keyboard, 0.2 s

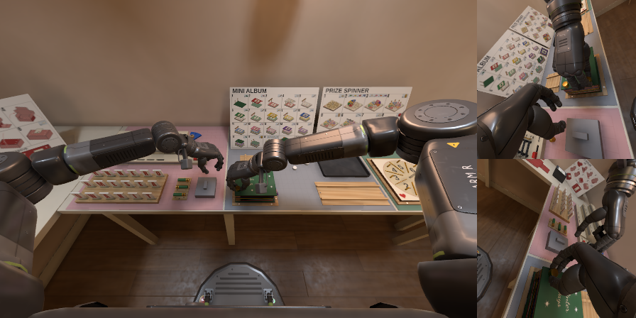R -1 525 318, 1 100 0, -96 1 27, 10, tips 15 34 124, 23 60 125, 5 58 125, -10 42 57, -21 41 52. L -102 487 378, 0 100 0, -87 0 -50, 28, tips 15 -25 125, 24 -68 125, 6 -68 126, -10 -40 66, -21 -39 59. Base. Head 0 47. Camera 601, 0 75 66, 100 0 0

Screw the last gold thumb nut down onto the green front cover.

R> e11 x10 L> x1
